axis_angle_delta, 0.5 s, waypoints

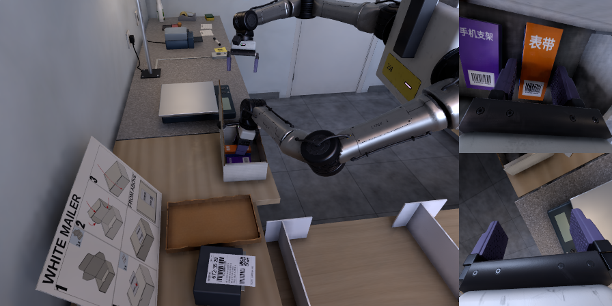R 558 -266 252, 6 42 -91, 99 -14 0, 94. L 570 -44 35, 26 2 -97, 7 -100 0, 52. Camera 615 823 741, -1 -76 -65, -100 1 0

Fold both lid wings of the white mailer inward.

right position: 0.0 0.0 0.0
left position: -1.4 0.3 7.1; rotation: -0.06 -0.24 -0.97 0.3
